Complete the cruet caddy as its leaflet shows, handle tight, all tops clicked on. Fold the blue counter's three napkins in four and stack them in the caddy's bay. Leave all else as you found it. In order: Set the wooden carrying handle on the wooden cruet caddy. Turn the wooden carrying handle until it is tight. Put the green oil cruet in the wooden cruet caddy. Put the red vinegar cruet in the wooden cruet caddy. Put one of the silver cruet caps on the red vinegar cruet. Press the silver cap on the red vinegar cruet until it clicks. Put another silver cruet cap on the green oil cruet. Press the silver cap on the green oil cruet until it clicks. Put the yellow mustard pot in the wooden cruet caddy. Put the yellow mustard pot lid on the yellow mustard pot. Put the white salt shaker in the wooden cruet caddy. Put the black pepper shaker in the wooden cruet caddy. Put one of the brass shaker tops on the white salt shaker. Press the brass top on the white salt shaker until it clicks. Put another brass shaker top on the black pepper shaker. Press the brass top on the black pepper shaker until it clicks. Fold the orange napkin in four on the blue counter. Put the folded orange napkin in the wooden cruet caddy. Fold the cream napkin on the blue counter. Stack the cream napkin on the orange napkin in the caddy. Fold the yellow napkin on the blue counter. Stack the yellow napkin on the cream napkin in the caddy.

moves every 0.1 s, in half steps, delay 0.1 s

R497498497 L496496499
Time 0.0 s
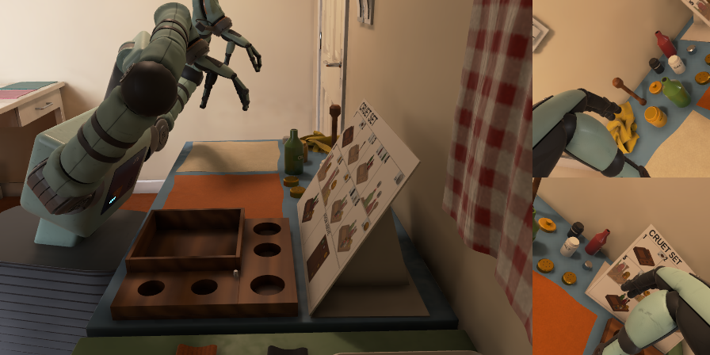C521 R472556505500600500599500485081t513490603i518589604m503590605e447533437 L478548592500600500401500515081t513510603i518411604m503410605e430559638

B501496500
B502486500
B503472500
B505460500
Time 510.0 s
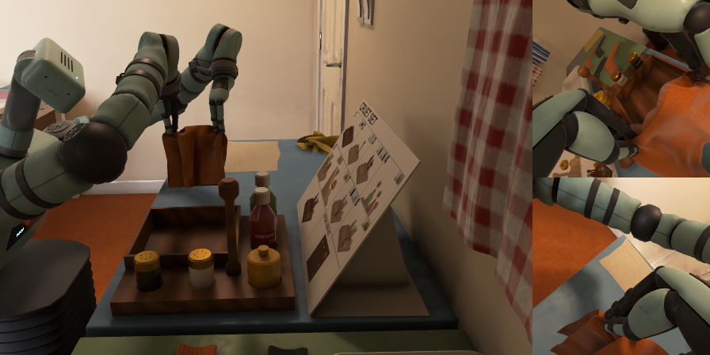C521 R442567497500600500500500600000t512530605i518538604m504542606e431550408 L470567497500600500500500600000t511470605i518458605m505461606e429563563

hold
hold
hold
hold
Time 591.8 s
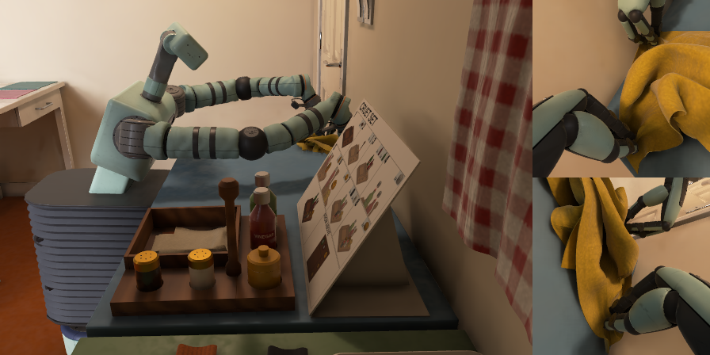C521 R564616600538593501510495599000t513533606i518542606m503540606e485590542 L549616637502600499406502533000t513469605i516459605m504460606e473582697

Rm501491495
hold
hold
hold
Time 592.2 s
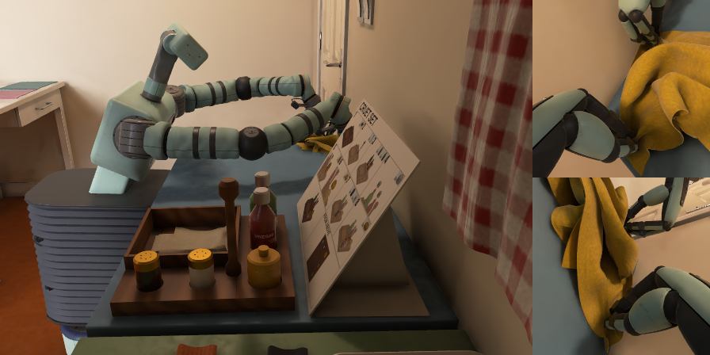C521 R564616600538593501510495599000t513533606i517542605m504540606e485590542 L549616637502600499406502533000t513469605i517460605m506460606e473582697

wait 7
R494494497 L496492499500502500500
R493488496 L497482497500504500500
R491484497t502521491i499487494m500492495 L497472497500508500500
R489480497t501515494i499491496m500494496 L494468494501510499500
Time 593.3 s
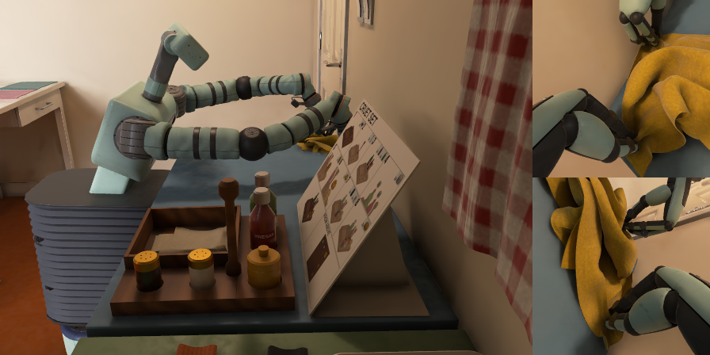C521 R563614599537593500510495599000t513533606i517542605m504540606e485590540 L549613637501600499407501536000t513469605i517460605m506460606e473581697

R487478496t501513495i500492497m500495497 L494470494503512497500
R489478494 L494474494504516496500
R487478490 L494478492506518497500
R486474486 L494478492506518497500
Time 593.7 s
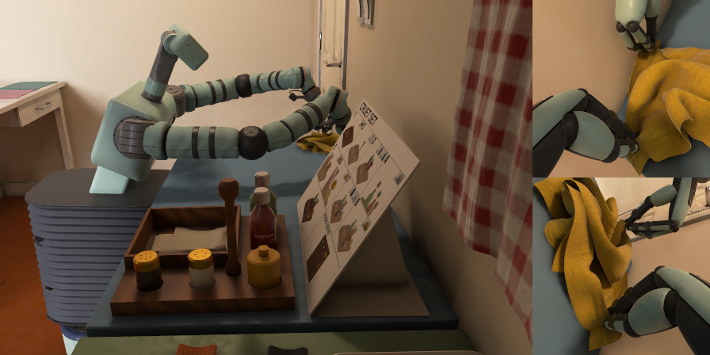C521 R561610598538593500510495599000t514532605i519542605m504540606e485588538 L548608636504600502411502546000t513469605i517460605m506460606e474579697

R483472486500498500500e498486484 L494478492504516496500
R481472485499498499500 L496478493504516496500
R483472483 L496478493506518497500
R483472483 L494478494506518497500
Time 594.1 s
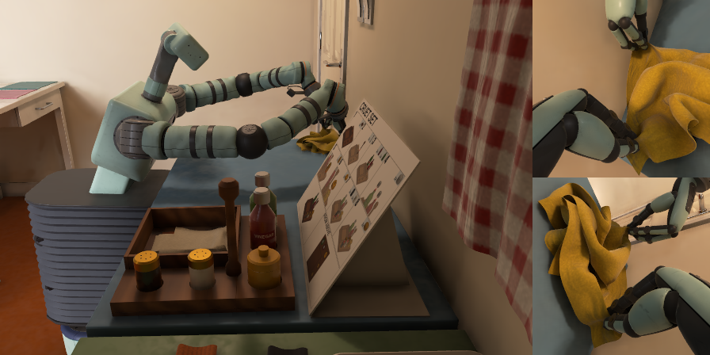C521 R558604595539592500509496599000t514532605i519541605m504540606e484586532 L548603635507600505418503558000t513469605i517460605m506460606e474578696

R483472483500500500500 L493476493504516496500
R484472485 L494476492504516496500
R484474485 L496478493506518497500
R486478486499500499500 L494480494506518497500
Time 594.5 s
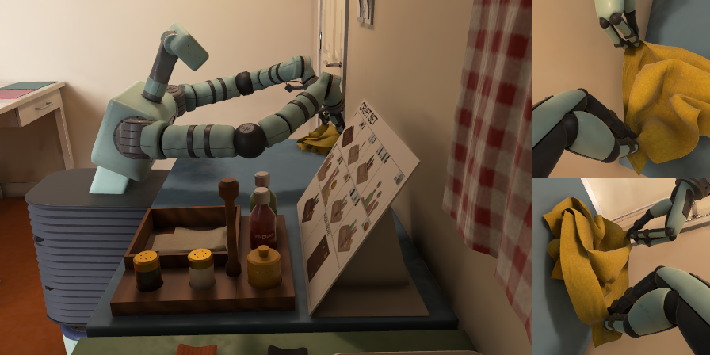C521 R555599592539592500509496599000t514532605i519541605m504540606e483584528 L547599633511599508427502568000t513469605i517460605m506460606e475576694

R489480489 L494480494504516496500
R490482490 L494480494504514496500
R490484490 L496484496503510497500
R491486494 L497488497501506499500
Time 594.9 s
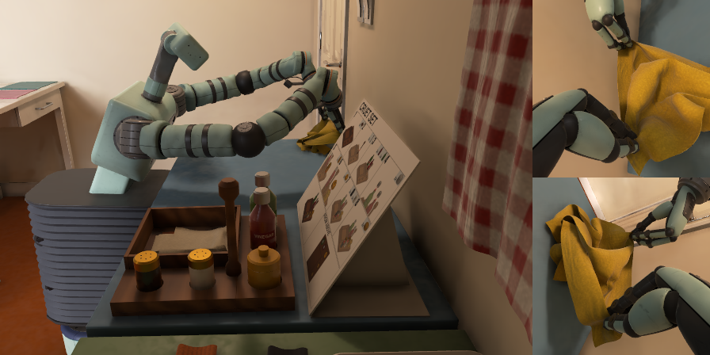C521 R553595589539592499509497600000t514532605i519541605m504540606e483582525 L547595632514599510435502576000t513469605i517460605m506460606e475575693

R494492497500498500500
hold
hold
hold
hold
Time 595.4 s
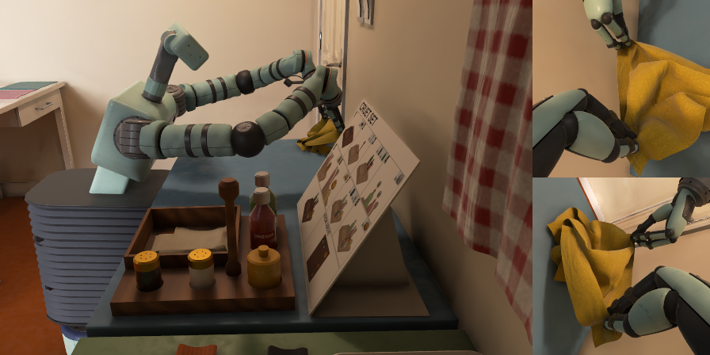C521 R553595589539592500508497600000t514532605i519541605m504540606e483582525 L547595632514598510435502576000t513469605i517460605m506460606e475575693

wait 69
R494488497 L496490499501504499500
R490480496 L494484497503510497500
R486470492 L491476494503514494500e501492493
R483462489499500499500 L491470494503516494500
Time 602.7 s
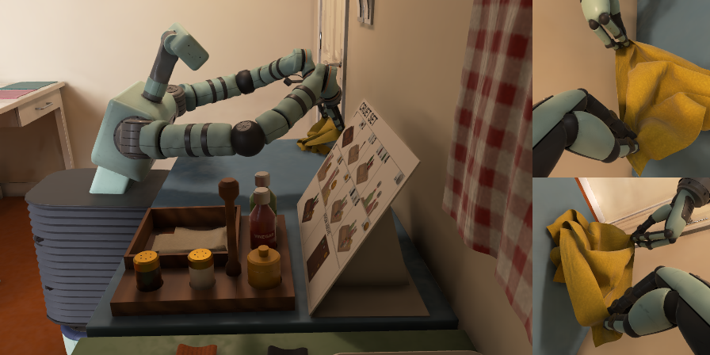C521 R552592589539592500508497600000t514532605i519541605m504540606e482580524 L546593632516598510439502579000t513469605i517460605m506460606e475574693

R481458487 L490466493503518494500
R480456489 L490466493503520491500
R481452487 L491464494503522491500
R481450487499500499500 L491464494504522493500
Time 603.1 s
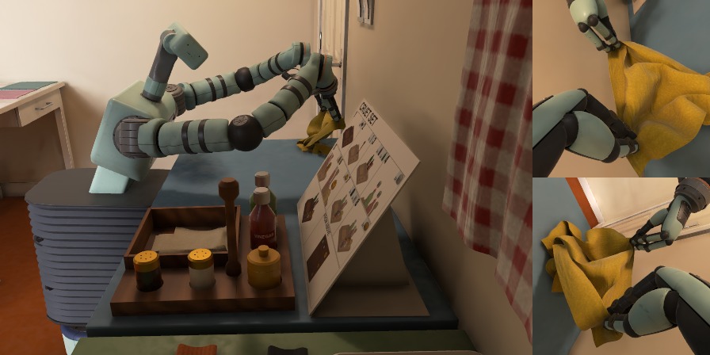C521 R548583586540592499508497600000t514532605i519541605m504540606e481575522 L545586630523597509452503587000t513469605i517460605m506460606e475572692

R480448489 L490464493504520493500
R480448489 L490464493503520491500
R483446489499498499500 L491462494503522491500
R484446490 L491460494504520493500
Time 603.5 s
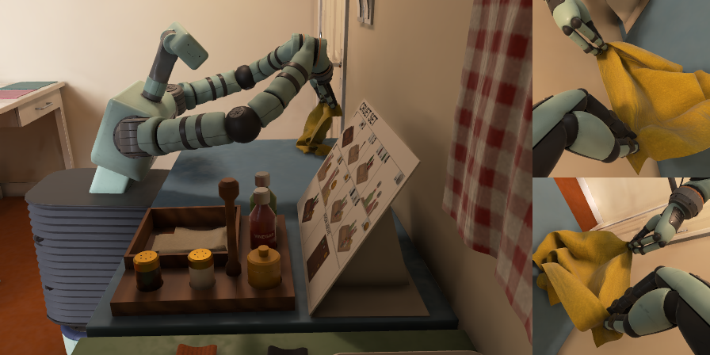C521 R545573583540591498508498600000t514532605i519541605m504540606e480569522 L544579629530595508467503594000t513469605i517460605m506460606e475569690

R486444492500500497500 L490452493504520493500
R489442492 L490442493503520491500
R490440493500500497500 L490434493503516491500
R490440496 L490430493503512491500
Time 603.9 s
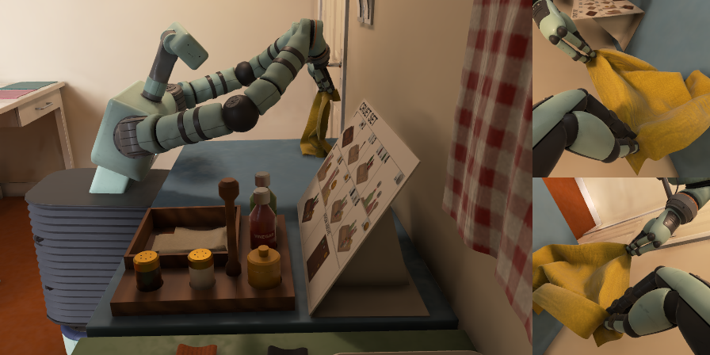C521 R543560581542591498508498600000t514532605i519541605m504540606e478561524 L543568627537593505482502598000t513469605i517460605m506460606e476564685

R490442496500500497500 L490428496501508493500
R490444496499500496500 L491426497501506493500
R491448494 L493430496501506493500
R493454496500502497500 L493434496500504494500
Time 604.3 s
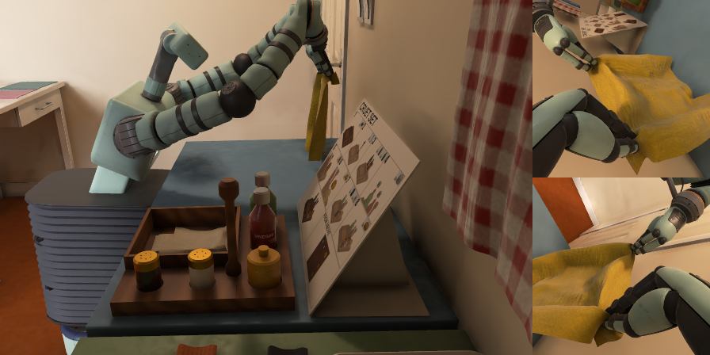C521 R541548581544590498507499600000t514532605i519541605m504540606e476554528 L541552627542591504488502599000t513469605i517460605m506460606e475555679

R493462499 L493444496501504496500
R494468497500500497500 L493454496501504496500
R494474497 L496466499
R493482499 L496478499
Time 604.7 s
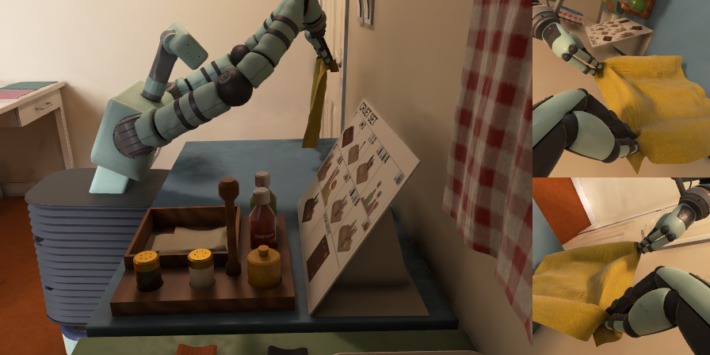C521 R541541580545589498508498600000t514532605i519541605m504540606e475549531 L541541626545589503492501600000t513469605i517460605m506460606e473548672

R496490499 L496486499500500497500
hold
hold
hold
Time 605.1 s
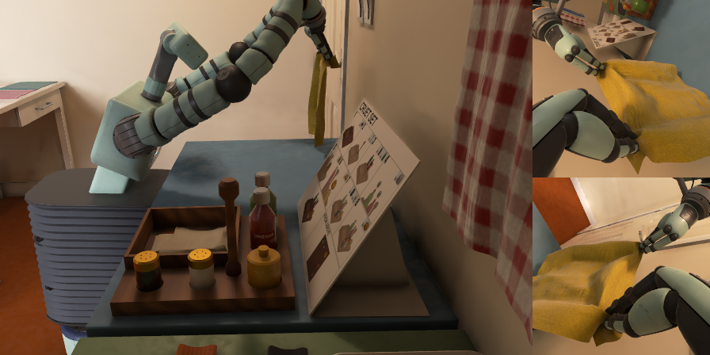C521 R541539580545589498508498600000t514532605i519541605m504540606e475548532 L541539625545589503492501600000t513469605i517460605m506460606e473547671

L496498501
hold
L494500503
hold
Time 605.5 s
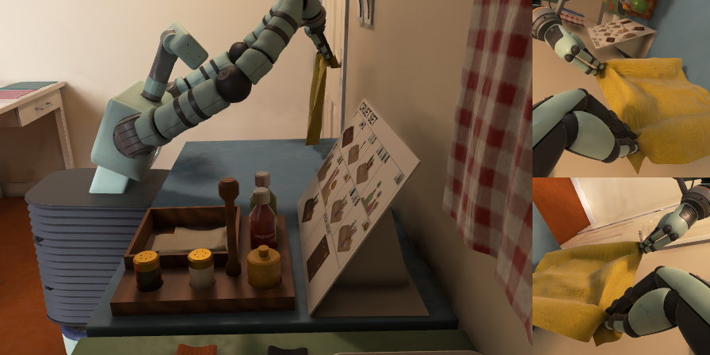C521 R541539580545589498508498600000t514532605i519541605m504540606e475548532 L541539626546589503492501600000t513469605i517460605m506460606e473547672

hold
hold
hold
hold
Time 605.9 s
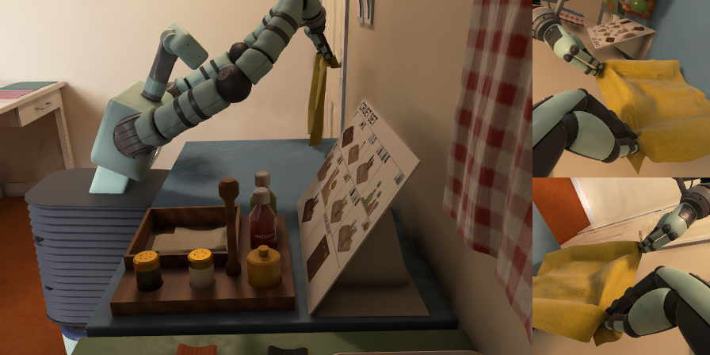C521 R541539580545589498508498600000t514532605i519541605m504540606e475548532 L541539626546589503492501600000t513469605i517460605m506460606e473547672

hold
hold
hold
hold
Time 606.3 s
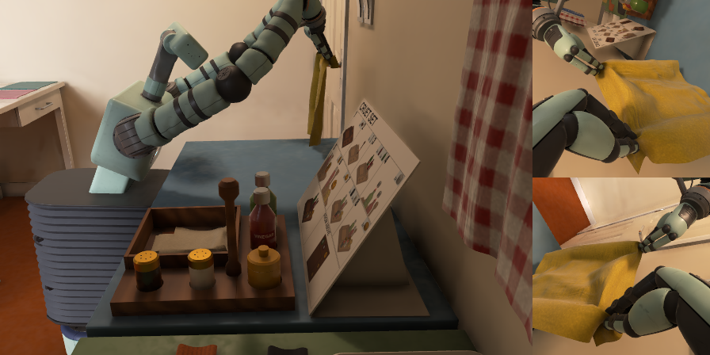C521 R541539580545589498508498600000t514532605i519541605m504540606e475548532 L541539626546589503492501600000t513469605i517460605m506460606e473547672

hold
hold
hold
hold
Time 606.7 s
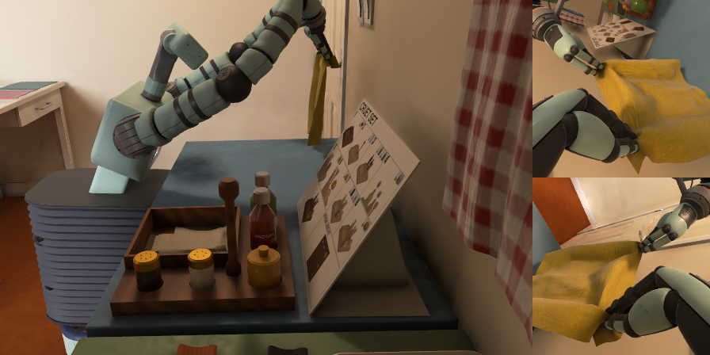C521 R541539580545589498508498600000t514532605i519541605m504540606e475548532 L541539626546589503492501600000t513469605i517460605m506460606e473547672

hold
hold
hold
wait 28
R492506500 L492506500
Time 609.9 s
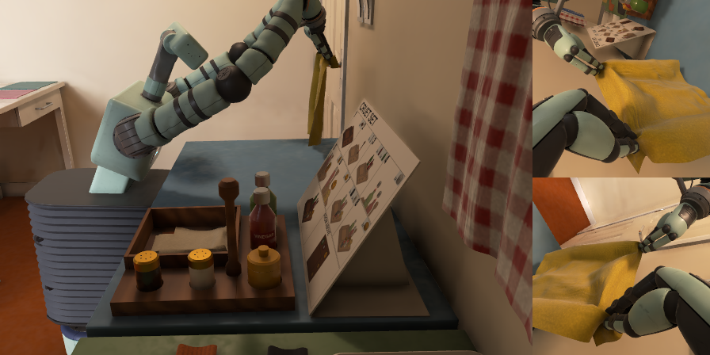C521 R541539580545589498508498600000t514532605i519541605m504540606e475548532 L541539626546589503492501600000t513469605i517460605m506460606e473547672

R486518500 L486518500
R480528500 L480528500
R473532499t500515495i498492497 L473534502
R462532499500500503500t500517494i497490496m500494497 L460532500500502503500e498528545
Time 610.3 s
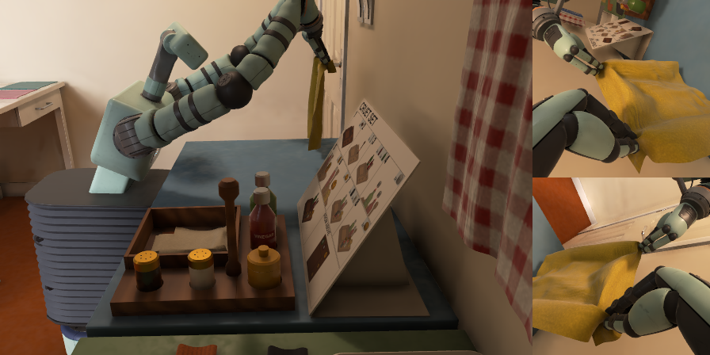C521 R538544580546589498508498600000t514532605i519541605m504540606e476554524 L538544626546589503491501600000t513469605i517460605m506460606e473553681

R452528501t501519493i497489495m500493496 L452528501499502504500
R445524499500498503500t501521492i498488495 L446524501499500504500
R443524501501498504500t502523491i500486494m500492496 L443524501500500506500
R445524499501500504500t503525489i501484493m500492495e488512463 L443524501
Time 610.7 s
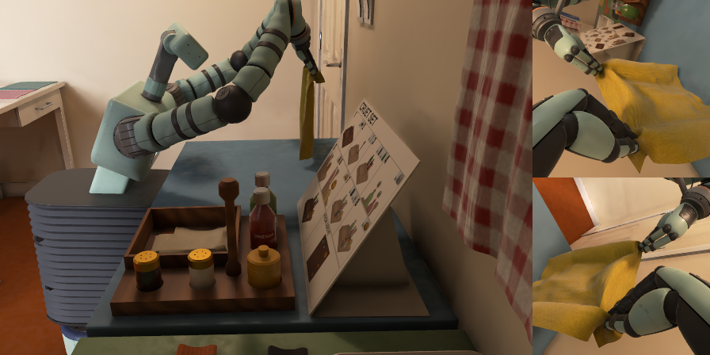C521 R527551580544590498507499600000t512533605i515542605m504539606e474559514 L527551626544590502491502600000t513469605i517460605m506460606e471557691

R445524499500500506500 L445524499499500504500
R445524499500500506500 L445524499499500504500
R448528499500500506500 L446528501500502506500
R449530501501500507500 L449530501500502508500
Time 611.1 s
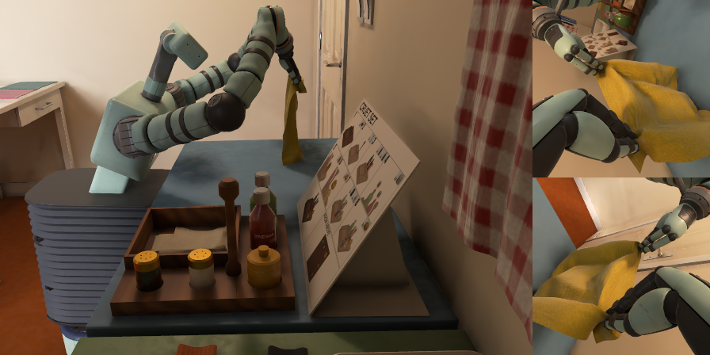C521 R515558580542591498508499600000t513533605i518541605m504538605e470561506 L515558626542591502491502600000t513469605i517460605m506460606e467560699

R450532499501500507500 L451532502500500508500
R452534501500500508500 L452534501499500507500
R455536501500500508500 L455534501499500507500
R460532500500498508500 L460532500500500508500
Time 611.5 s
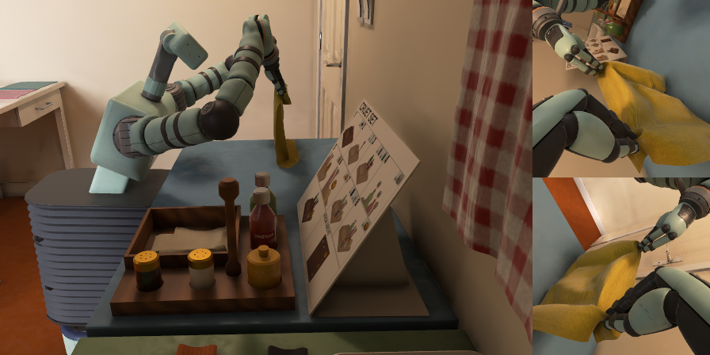C521 R505566580537593498508498600000t513533605i518541605m504538605e467564500 L505566626537593502491502600000t513469605i517460605m506460606e464563706

R467526499501498507500 L467526499500502508500
R476520499500500506500t502521491i498487494m500493496 L477520500
R483512500t501519493i498489495m500494497 L483512500500500503500
R490504502500500503500t500513496i499493497m499496498 L489504500
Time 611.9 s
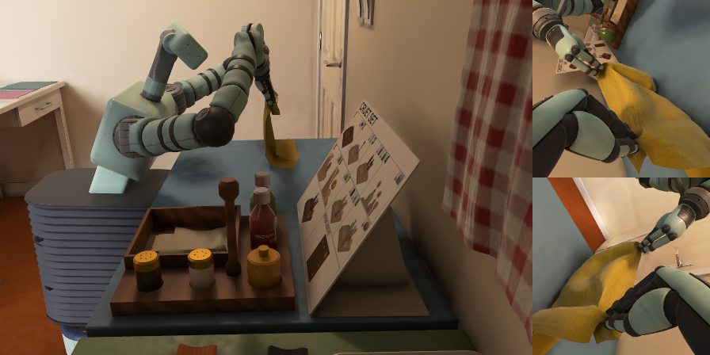C521 R499572580533594499508499600000t514533605i518541605m505539606e465566497 L499572626533594501492501600000t513469605i517460605m506460606e462565708

hold
hold
hold
hold
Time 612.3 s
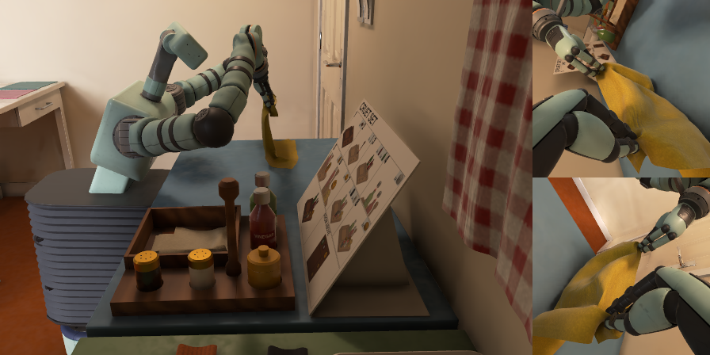C521 R498572580532595499508499600000t513534605i519543606m503538605e465566497 L498572626533594502491501600000t513469605i517460605m506460606e462565708

hold
L500496500
R500496500
L499496499
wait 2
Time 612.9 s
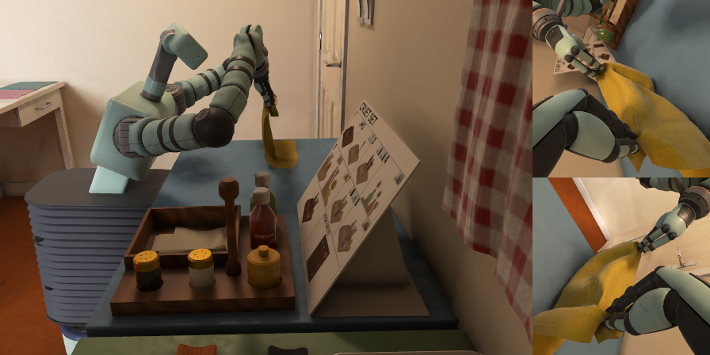C521 R498572580532595499508499600000t513534605i519543606m503538605e466566497 L498572626533594502491501600000t513469605i517460605m506460606e462565708

hold
R497498500
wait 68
R489502500 L489502500499500501500
R477508500500500503500 L477508500499500504500
R466512500500500506500 L466514500500500506500
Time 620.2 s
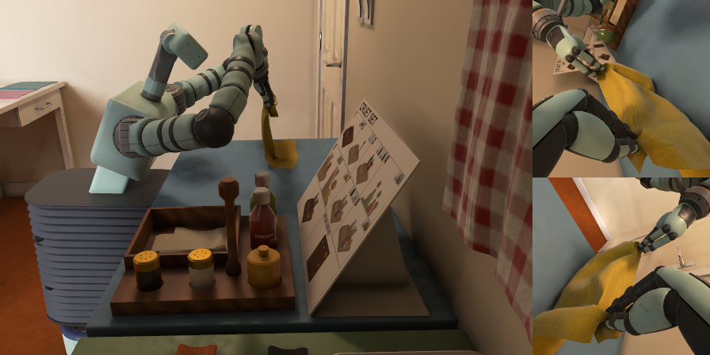C521 R497573580532595499508499600000t513534605i519543606m503538605e465566496 L497573626532595501491502600000t514469605i517461605m506460606e462565709

R458516501501500507500 L458518501500500506500
R453522499501500507500t501514495i498491496 L453520499499500507500
R453524499500500506500t501516494i498489496m501496498 L453524499499500507500
R458528501501500507500t501518493i498488495m502495497 L456528499500502508500
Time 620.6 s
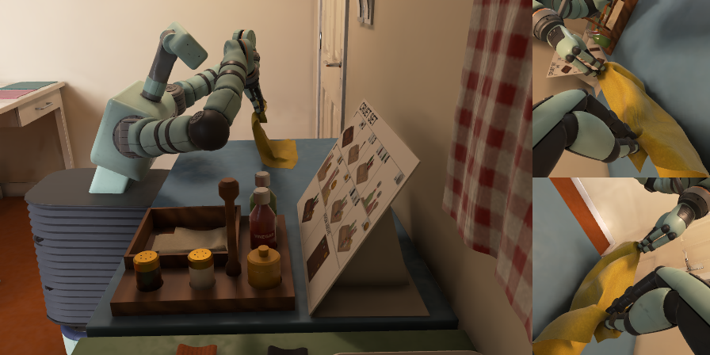C521 R488578580528596499508498600000t513534605i518543606m503538605e462567492 L488578625528596501491502600000t514469605i517461605m506460606e458566713

R460530500500500508500t502520492i498486494m502494497 L460530500500500508500
R463534500500498508500t502522490i498485493m501493496 L463534500499500507500
R466536500t502524489i497484493 L466536500500500506500
R470538499500500506500 L470538502500500506500
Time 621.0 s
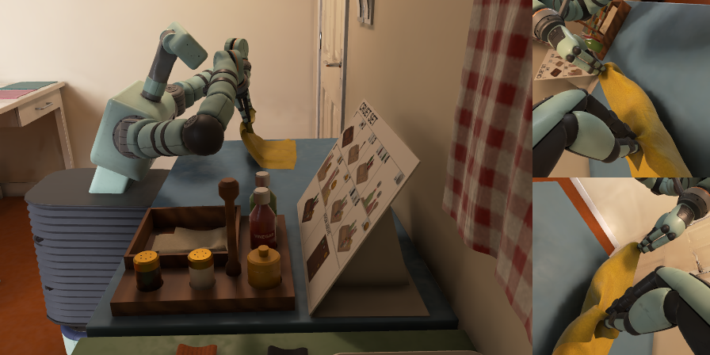C521 R479586580523597500508498600000t514534605i518542605m506539606e459570489 L479586625523597500491502600000t514469605i517461605m506460606e456568716

R473538499500500506500 L473538502500500506500
R477536500500500506500t501521491i498487494m498493496 L477536500500500506500
R480532500500500506500t500515494i498491496m498495497 L479532499499502504500
R483522500t499513496i499492497 L483522500500502503500
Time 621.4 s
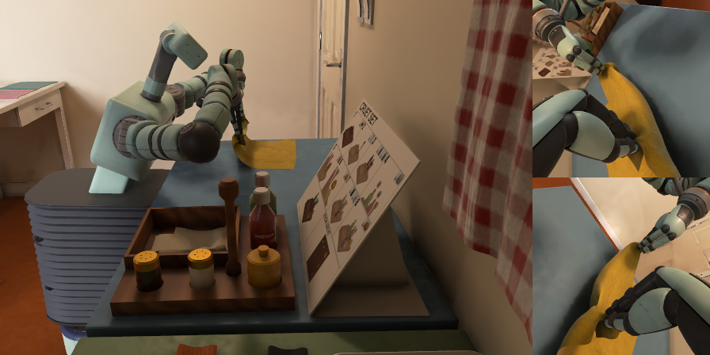C521 R474595580519598500508498600000t514533605i518542605m506539606e458573487 L474595626519598500491502600000t514469605i517461605m506460606e454572718

R487514502501500501500 L489512500500500503500
L493506499
Rt500513495
hold
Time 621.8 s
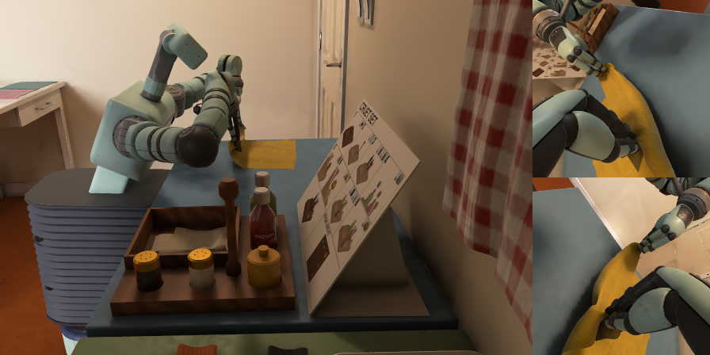C521 R472598580518598501508498600000t514533606i520542606m504539606e457574486 L472598625517598500491502600000t514469605i517461605m506460606e454572718

hold
hold
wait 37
R507500499 L508500500
R517504500499498499500 L521502501500500503500
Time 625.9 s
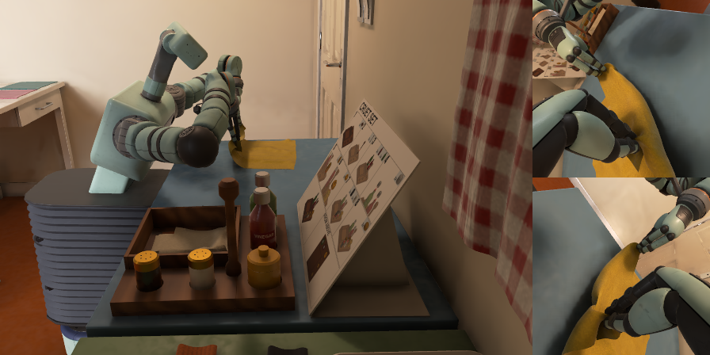C521 R473598580518598501508498600000t514533605i520542605m504538606e457574486 L473598625517599500491502600000t514469605i517461605m506460606e454573718

R527506501 L531506500
R534508500500498497500 L540508500500502503500
R537508500501498496500t500515495i497491497 L542508499500502503500
R537508500500498497500t500517494i497490496 L541508498500500503500
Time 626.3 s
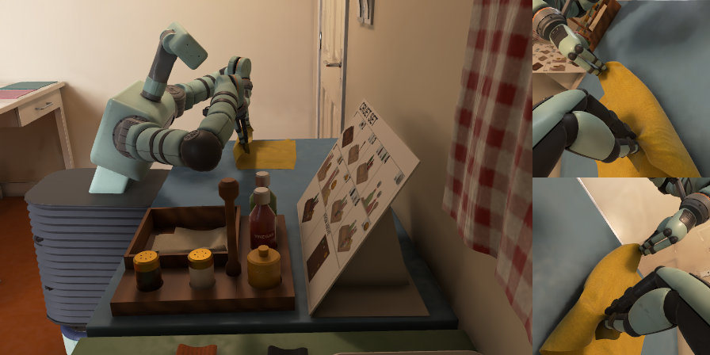C521 R480600580519598501506498600000t514533605i519542605m504538606e459578488 L481600625514599500492501600000t514469605i517461605m506460606e457576716

R537508500499496496500t500519493i497489495m500495497 L541508498500500503500
R535508501t501521492i498487494m500494496 L541508501500500503500
R535508501501498496500t502522491i499485493m500493496 L541508501500500503500
R534510500501498496500t501516494i500489495m499495497 L538510498499500504500
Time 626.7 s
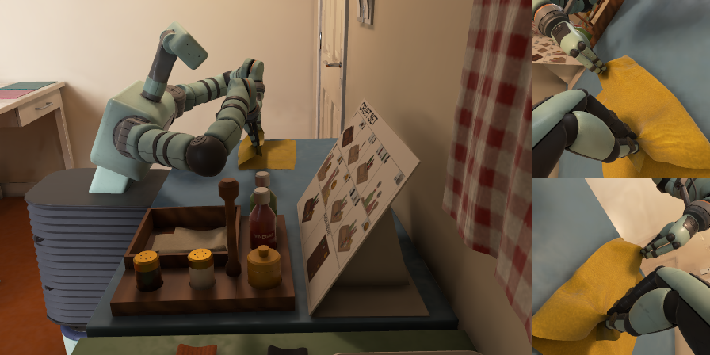C521 R489603580521598501504498600000t514534605i519542606m505539606e462581489 L491603625511599500493501600000t514469605i517461605m506460606e460579714

R531512500499498496500t500514495i498490496m499495497 L538510498499500504500
R531510500499496496500t500513496i499491497m500496498 L537510500500500503500
R531510500 L534510500500500503500
R530512501500498497500t501514495i499490496 L534512500499500504500
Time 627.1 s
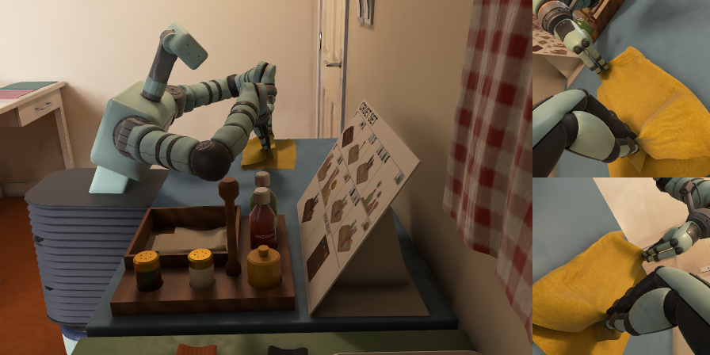C521 R497606580523597501501498600000t513533606i518542606m503538605e464585491 L500606625507600499493501600000t514469605i517461605m506460606e464582710

R527512501501498496500t501516494i499489496m501496498 L533512498499500504500
R525510500501498496500t501518493i499488495m501495497 L531512500500500503500
R520506500t501516494i499489496 L523508500500500503500
R511504500499498499500t500513495i497492497m500496498 L514504500
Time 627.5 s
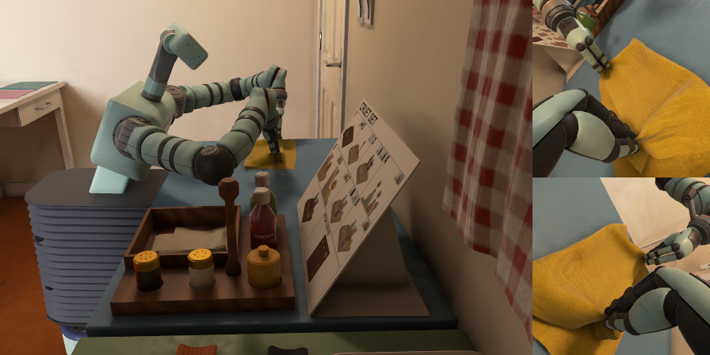C521 R503609580525597502500498600000t514534605i522540605m504538605e465588493 L506609625504600499493502600000t514469605i517461605m506460606e467585707

R506502500i495494497 L506500500
L500498500
Ri498493497
hold
hold
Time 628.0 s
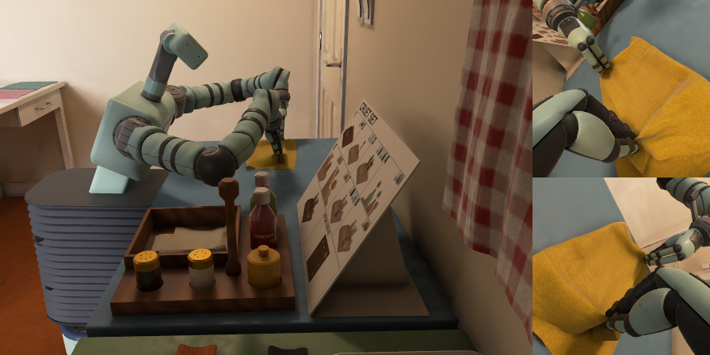C521 R504610580525597502499499600000t512533605i518540605m503537605e465588493 L508610625504600499493502600000t513469605i517461605m507460606e467585707

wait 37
R503500500501502499500 L506500500
R510504498 L513504501500500503500
R514506500500502500500 L517508500
R514508500 L517508500500500503500
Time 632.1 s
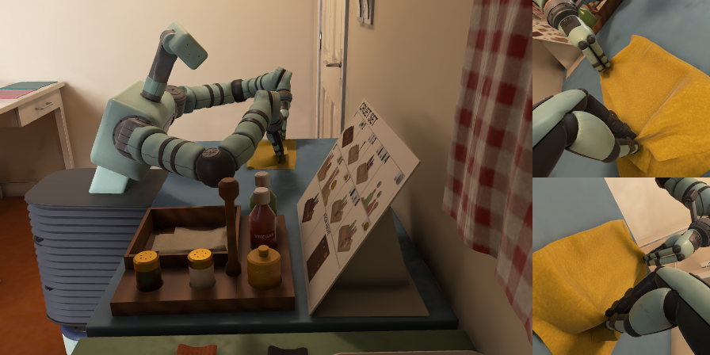C521 R506611580526597502500498600000t512533605i518540605m503537605e466589494 L510611625502600499493502600000t513469605i517461605m507460606e468586705

R513508498500502500500 L517506500
R511506500500504500500 L517506500499500501500
R511506500 L514506500
R510504501499502499500 L511504500500500500500
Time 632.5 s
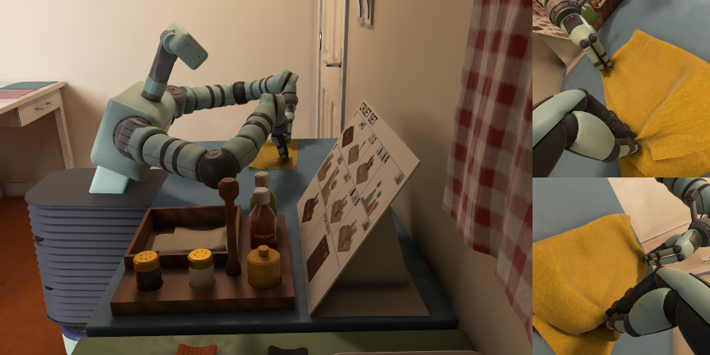C521 R509613580525597501502498600000t512533605i518540605m503537605e466591495 L514613625500600498493502600000t513469605i517461605m507460606e470588703

L506500500
R500498500 L500498500
R499498499
hold
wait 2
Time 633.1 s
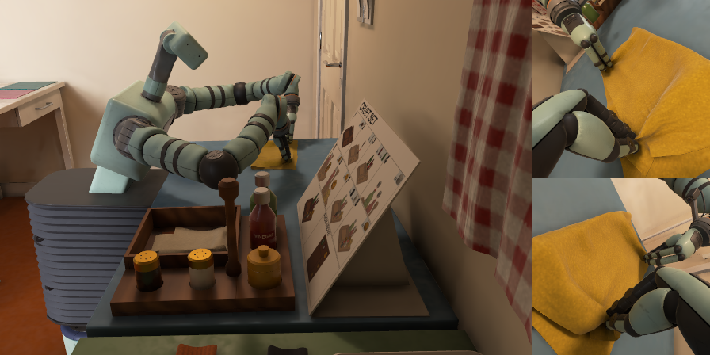C521 R510614580526597501503499600000t512533605i518540605m503537605e467591495 L515614625500600498493502600000t513469605i517461605m507460606e470588703

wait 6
R497496497m501498499 L500498503
R499496496t501508497i499498499m500503500 L500498506t501484494i499506497m497504497
R499498496t501495499i500510501m500514501 L500496506t500499498i500491501m497492499
R497498494t500486499i500518501m500519500 L499496504t499511499i501481501m499483500
R497496494t500484499i499517499m500522500 L499496504t500514500i501479501m499480500
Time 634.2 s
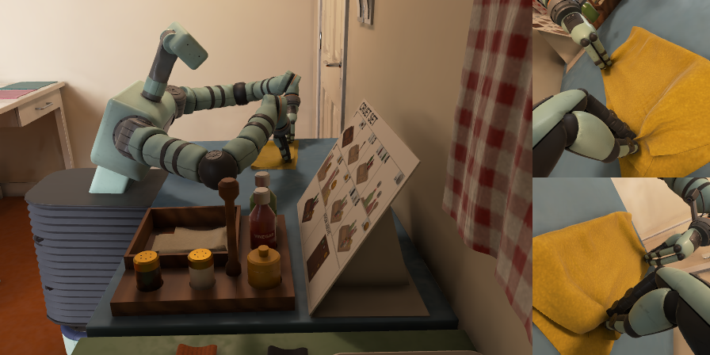C521 R510614579526597501503499600000t512532605i518544606m503544605e466591494 L516614626500600498493502600000t513468604i517456605m504457605e470588703

R497496494i500514499m500514500 L500496506t500514501i501484500
R499496496t500494500m500507500 L499496507t500507500i500493499
R499496496m500501500 L499498507i500499500
R497496494 L500498506
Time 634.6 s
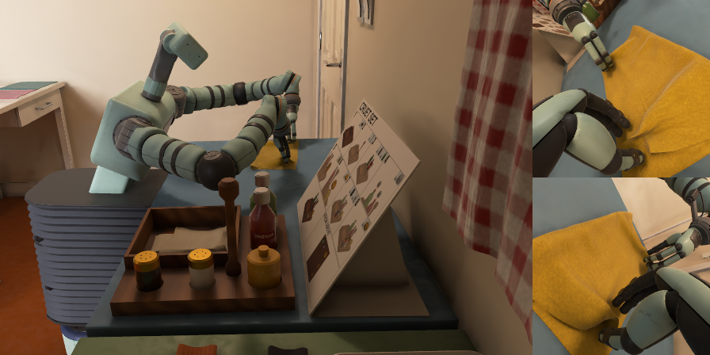C521 R510614578526597501503499600031t512518604i518560605m503561605e465591493 L516614627501600498493502600030t513482604i518439605m503439605e469588704

R497498494 L499496504i500501500
hold
R499496499
hold
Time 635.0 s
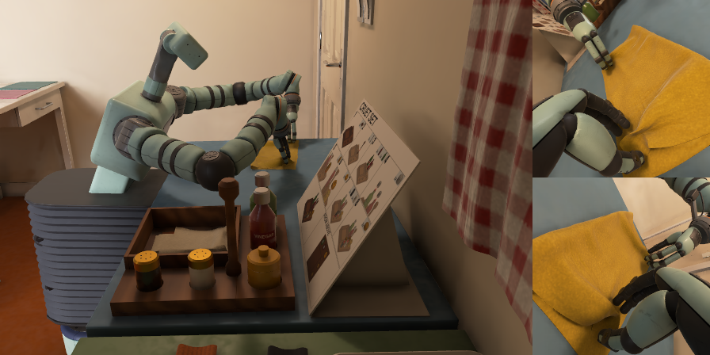C521 R510614577526597501503499600031t512517604i518561605m503561605e465591493 L516614628500600498493502600030t513482604i518440605m503439606e469588704

hold
R497486500500500503500 L499488501
R496476499501500504500 L499478501
R497470497501500504500 L500470503
R496468496500500506500 L500468503
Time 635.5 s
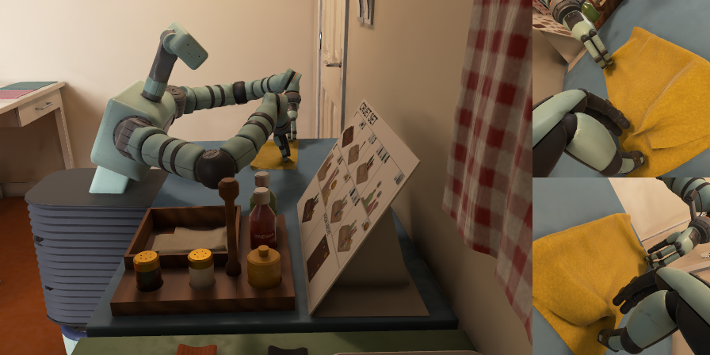C521 R510611576524597501503498600031t512517604i518561605m503561605e465589493 L516611628500600498493502600030t513482604i518440605m503439606e469586704

R496466496499500507500 L499468501
R497468497501500507500 L499468504
R496472499500500506500 L499472504
R496478499499500504500 L499476501
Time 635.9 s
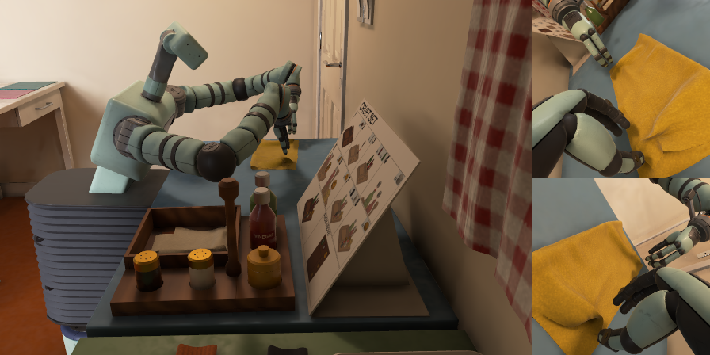C521 R509604576519598501503498600031t512517604i518561605m503561605e466585494 L517604629500600498493502600030t513482604i518440605m503439606e469583703

R497486500
hold
hold
hold
